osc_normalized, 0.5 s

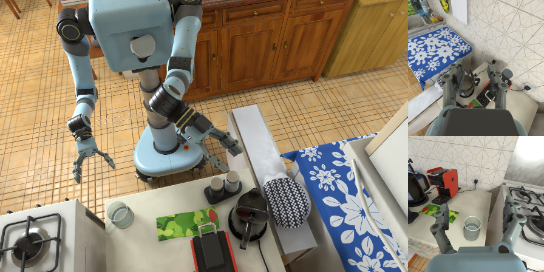R 588 -233 1051, 96 23 -13, 25 -96 14, 104. L 774 204 1303, 66 59 -46, 69 -72 7, 50. Camera 1100 77 1948, -54 10 -84, 22 97 -3

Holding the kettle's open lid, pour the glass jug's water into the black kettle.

[0.001, 0.000, -0.318, 0.000, 0.000, 0.000, -1.00, 0.005, 0.000, -0.320, 0.000, 0.000, 0.000, 0.04]
